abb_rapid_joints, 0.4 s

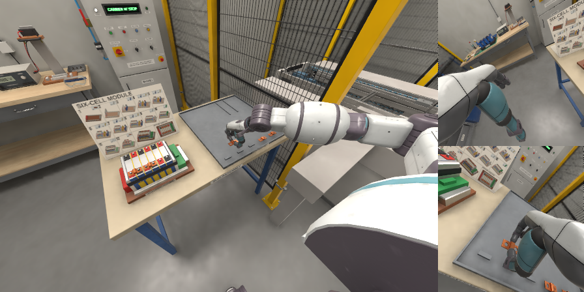R joints 57 76 -53 122 44 -56 50, 616 -361 78, 3 0 -100, 100 7 3, 7, tips 24 37 133, 27 75 135, 9 55 79. L joints 61 120 -41 135 77 -53 57, 456 519 330, 1 0 -100, -94 -34 0, 119, tips 21 14 152, 30 -130 154, 6 -130 154. Torso joints 506. Base. Head -28 46. Camera 169 -38 617, 61 -33 -72, -47 -88 0
T_ROB_R: MoveAbsJ [57.1,75.9,-53.4,122.5,43.7,-55.6,49.9], vmax, fine, tool0;
T_ROB_R: g_MoveTo 7.4;
T_ROB_R: Set_thumb [24.1,37.2,132.9];
T_ROB_R: Set_index [26.9,75.0,135.4];
T_ROB_R: Set_middle [8.7,55.1,78.9];
T_ROB_L: MoveAbsJ [60.6,119.5,-41.1,135.0,77.3,-52.9,57.0], vmax, fine, tool0;
T_ROB_L: g_MoveTo 119.0;
T_ROB_L: Set_thumb [21.4,13.5,151.9];
T_ROB_L: Set_index [29.9,-129.6,153.6];
T_ROB_L: Set_middle [5.8,-130.1,154.5];
Set_torso [506.4];
Set_base [0.0,0.0,0.0];
Set_head [-28.0,45.9];

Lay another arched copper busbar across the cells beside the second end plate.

T_ROB_R: MoveAbsJ [62.4,65.1,-54.0,126.3,40.0,-70.0,54.6], vmax, fine, tool0;
T_ROB_R: g_MoveTo 0.0;
T_ROB_R: Set_thumb [24.9,41.9,131.1];
T_ROB_R: Set_index [27.5,70.5,132.6];
T_ROB_R: Set_middle [8.7,55.4,78.2];
T_ROB_L: MoveAbsJ [60.6,119.5,-41.3,134.9,77.2,-52.8,57.0], vmax, fine, tool0;
T_ROB_L: Set_thumb [21.3,13.5,151.9];
Set_base [0.1,0.0,0.0];
